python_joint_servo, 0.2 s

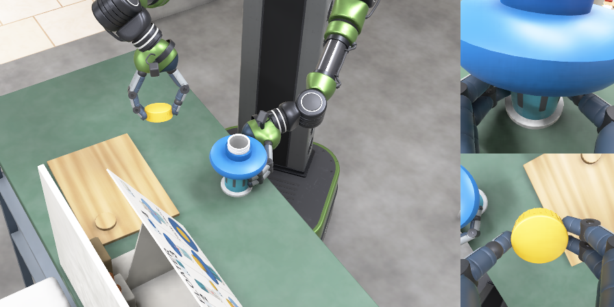R joints -3 22 92 46 -107 76, 621 -93 1080, 31 15 -94, 45 -89 0, 49, tips 0 -32 145, 12 34 147, -12 34 146. L joints -5 -2 71 98 -45 -12, 607 84 935, 96 -17 -23, -17 -99 0, 49, tips 0 33 144, 12 -33 146, -12 -33 147. Torso joints 783. Base. Camera 1685 398 2145, -67 -21 -72, -32 95 3
right.servo_j([-0.061, 0.378, 1.597, 0.809, -1.864, 1.326])
right.gripper.move(0.049)
right.move_thumb(0.000, -0.032, 0.145)
right.move_index(0.012, 0.034, 0.147)
right.move_middle(-0.012, 0.034, 0.146)
left.servo_j([-0.093, -0.043, 1.232, 1.703, -0.783, -0.214])
left.gripper.move(0.049)
left.move_thumb(0.000, 0.033, 0.144)
left.move_index(0.012, -0.033, 0.146)
left.move_middle(-0.012, -0.033, 0.147)
torso.move(0.783)
base.move(0.000, 0.000, 0.000)

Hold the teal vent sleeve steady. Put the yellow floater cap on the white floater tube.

right.servo_j([-0.206, 0.419, 1.553, 0.800, -1.914, 1.362])
right.gripper.move(0.034)
right.move_thumb(0.000, -0.011, 0.139)
right.move_index(0.012, 0.016, 0.143)
right.move_middle(-0.012, 0.015, 0.142)
left.servo_j([-0.094, -0.037, 1.215, 1.708, -0.782, -0.216])
left.gripper.move(0.034)
left.move_thumb(0.000, 0.012, 0.139)
left.move_index(0.012, -0.015, 0.143)
left.move_middle(-0.012, -0.015, 0.143)
